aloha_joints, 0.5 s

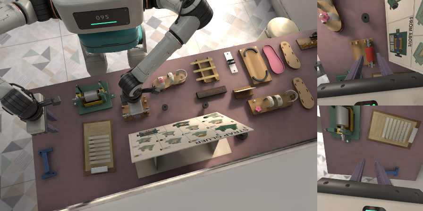R joints 118 43 -110 90 -70 90 -49, 496 -246 130, 0 0 -100, 100 4 0, 36. L joints 126 14 -128 93 -53 66 -27, 464 73 75, 0 0 -100, 100 9 0, 47. Torso joints 231. Base. Camera 776 85 999, -32 9 -94, 16 99 4
[2.202, 0.245, -2.233, 1.616, -0.919, 1.152, -0.465, 0.36, 2.060, 0.748, -1.920, 1.565, -1.215, 1.572, -0.860, 0.28, 0.231, 0.000, 0.000, 0.000]

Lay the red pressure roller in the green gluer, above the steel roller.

[2.200, 0.244, -2.234, 1.615, -0.920, 1.150, -0.467, 0.36, 1.992, 0.640, -2.008, 1.198, -1.202, 1.534, -0.261, 0.28, 0.231, 0.000, 0.000, 0.000]
